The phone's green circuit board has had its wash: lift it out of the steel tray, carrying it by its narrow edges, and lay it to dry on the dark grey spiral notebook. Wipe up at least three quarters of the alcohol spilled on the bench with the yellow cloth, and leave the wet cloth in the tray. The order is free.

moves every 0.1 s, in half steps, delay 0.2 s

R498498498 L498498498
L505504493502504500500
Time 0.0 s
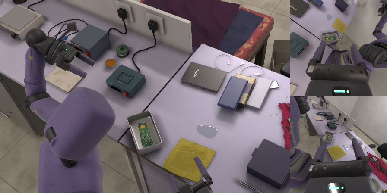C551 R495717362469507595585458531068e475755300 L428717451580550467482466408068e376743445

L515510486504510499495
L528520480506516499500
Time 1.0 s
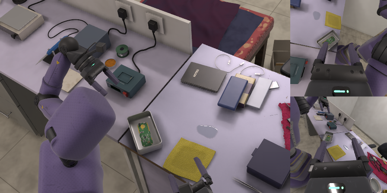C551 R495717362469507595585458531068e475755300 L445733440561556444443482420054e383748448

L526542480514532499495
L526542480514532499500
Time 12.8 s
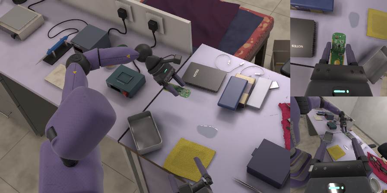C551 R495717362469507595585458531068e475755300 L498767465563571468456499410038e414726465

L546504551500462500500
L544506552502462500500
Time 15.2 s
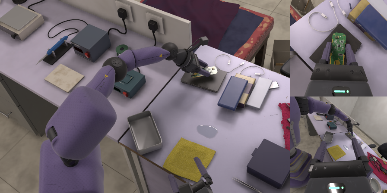C551 R495717362469507595585458531068e475755300 L522777493570571508512499401038e443728459

L495518495
L497514497
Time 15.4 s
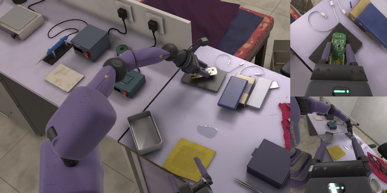C551 R495717362469507595585458531068e475755300 L522780492570571508512500401038e443730459

L497512497
L497508495
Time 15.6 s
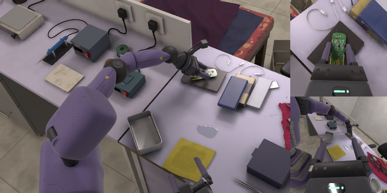C551 R495717362469507595585458531068e475755300 L522782493570571508512500401038e444731458

hold
hold
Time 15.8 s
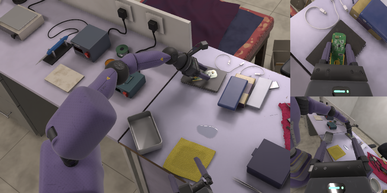C551 R495717362469507595585458531068e475755300 L522783493570571508512500401038e444732458

hold
L495498495500500500510
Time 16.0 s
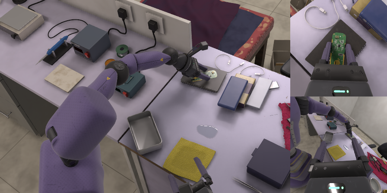C551 R495717362469507595585458531068e475755300 L522783492570571508512500401038e444732458

L497498495500500500509
L497496497
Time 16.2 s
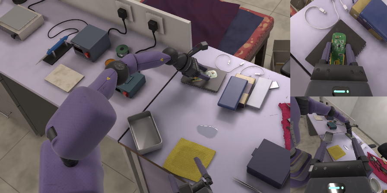C551 R495718362469507595585458531068e475755300 L522783492570571508512500401039e444732458

hold
hold
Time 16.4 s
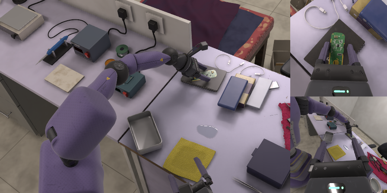C551 R495718362469507595585458531068e475755300 L522783492570571508512500401048e444732458

hold
hold
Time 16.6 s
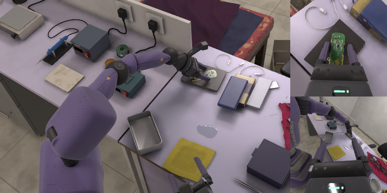C551 R495717362469507595585458531068e475755300 L522783493570571508512500401047e444732458

hold
L496478493
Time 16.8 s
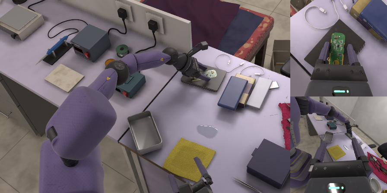C551 R495717362469507595585458531068e475755300 L522783493570571508512500401047e444732458

L495458487
L489438468500504500500
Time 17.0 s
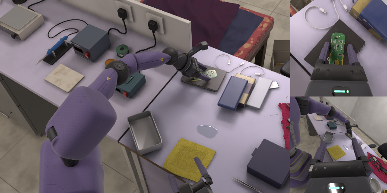C551 R495718362469507595585458531068e475755300 L522781492570571508512500401047e443731459

L484428446500508502503
L480434425501514504500
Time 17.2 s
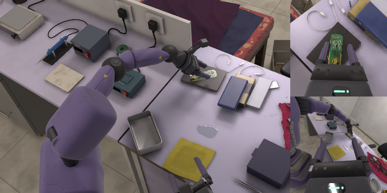C551 R495717362469507595585458531068e475755300 L522775490570571507511500401047e439726461

L476446409501520504508
L472462400501522504500
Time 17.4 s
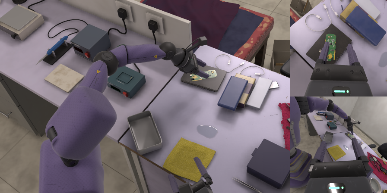C551 R495717362469507595585458531068e475755300 L520768482570572504506500400050e434721463

L471474394501524506504
L472482389501526506500
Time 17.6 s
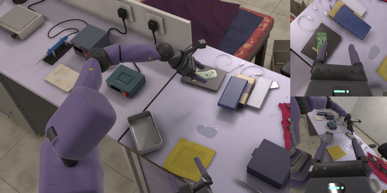C551 R495717362469507595585458531068e475755300 L517763471569573499498501400055e428720464

L472490389499528506505
L472496389499528506500
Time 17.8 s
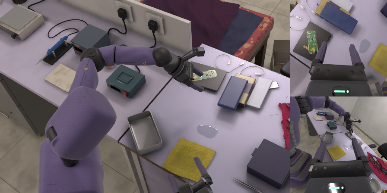C551 R495717362469507595585458531068e475755300 L514761460567574494488502401059e425720464

L470502390501528506504
L470506390501528506500
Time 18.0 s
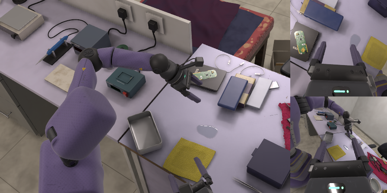C551 R495717362469507595585458531068e475755300 L511761448564575487478502402064e425720464

L470510392499526506500e527484492
L470514392499526506500
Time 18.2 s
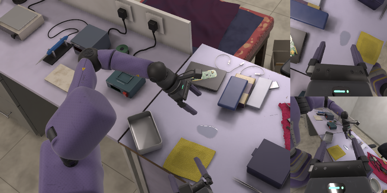C551 R495717362469507595585458531068e475755300 L508762436561577481468502405068e425720464

L471518394499524506500
L472522400499522504500
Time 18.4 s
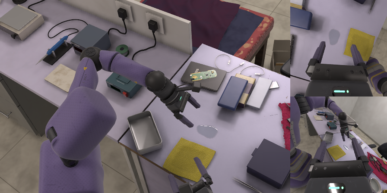C551 R495718362469507595585458531068e475755300 L505763425558578476460501408068e428718463

L474526409501518504500
L481526430501512504500
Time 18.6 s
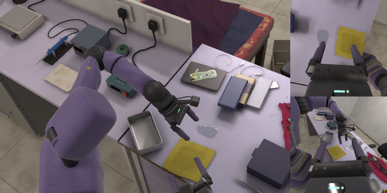C551 R495717362469507595585458531068e475755300 L502766414554579471453501412068e433717462

L486522454498506502500
L491512477
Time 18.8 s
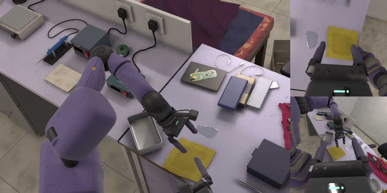C551 R495717362469507595585458531068e475755300 L500769406552580470449501414068e438717461

hold
L498500498
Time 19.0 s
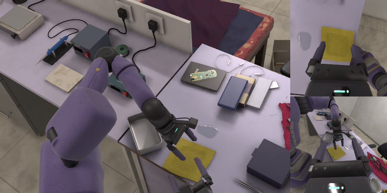C551 R495718362469507595585458531068e475755300 L499770403551580469448500415068e440717460

hold
L498502498
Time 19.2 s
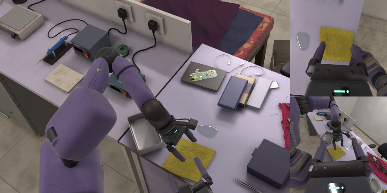C551 R495717362469507595585458531068e475755300 L499770403551580469448500415068e440717460

L500518500500502500500
L500538502
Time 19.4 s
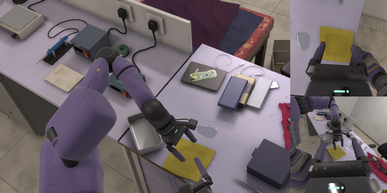C551 R495718362469507595585458531068e475755300 L499771403551580469448500415068e440717460

L500548502e517514494
L498550500
